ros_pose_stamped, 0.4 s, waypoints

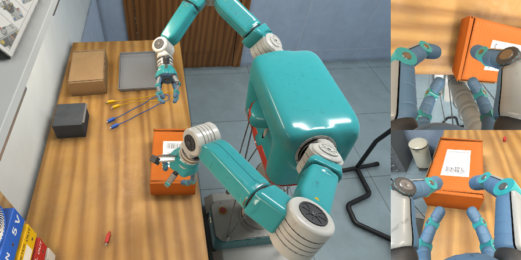R 441 -127 169, -2 92 -39, 72 -25 -64, 46, tips 0 -30 123, 30 0 123, 0 29 123, -30 0 123. L 446 221 188, 30 -17 -94, 74 -58 34, 49, tips 0 32 123, 32 0 123, 0 -31 123, -31 0 123. Base. Camera 474 725 958, -11 -65 -75, -99 12 3
right_pose: {position: {x: 0.4413, y: -0.1269, z: 0.1692}, orientation: {x: -0.763, y: -0.333, z: -0.208, w: 0.514}}
right_gripper: {position: 0.0458}
right_thumb: {thumb_x: 0.0000, thumb_y: -0.0297, thumb_z: 0.1230}
right_index: {index_x: 0.0296, index_y: 0.0000, index_z: 0.1230}
right_middle: {middle_x: 0.0000, middle_y: 0.0294, middle_z: 0.1229}
right_ring: {ring_x: -0.0295, ring_y: 0.0000, ring_z: 0.1232}
left_pose: {position: {x: 0.4464, y: 0.2209, z: 0.1881}, orientation: {x: 0.883, y: 0.434, z: 0.099, w: 0.146}}
left_gripper: {position: 0.0494}
left_thumb: {thumb_x: 0.0000, thumb_y: 0.0316, thumb_z: 0.1234}
left_index: {index_x: 0.0318, index_y: 0.0000, index_z: 0.1231}
left_middle: {middle_x: 0.0000, middle_y: -0.0312, middle_z: 0.1233}
left_ring: {ring_x: -0.0313, ring_y: 0.0000, ring_z: 0.1232}
base: {forward: 0.0000, left: 0.0000, turn_left: 0.000}

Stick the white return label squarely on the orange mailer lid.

finished: true
